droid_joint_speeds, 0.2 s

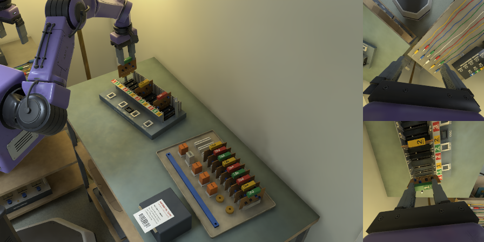R joints 129 -12 -2 68 30 -72 -45, 612 -162 168, -1 0 -100, -93 37 0, 43. L joints 137 53 56 114 85 103 -160, 443 217 266, 0 0 -100, 0 100 0, 94. Torso joints 744. Base. Camera -435 -858 1018, 66 29 -69, 40 -91 0

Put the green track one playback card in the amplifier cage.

[-0.15, -0.02, -0.01, -0.02, -0.06, 0.16, -0.04, 0.68, 0.00, 0.00, 0.00, 0.01, 0.00, 0.00, 0.00, 0.00, 0.000, 0.000, 0.000, 0.00]
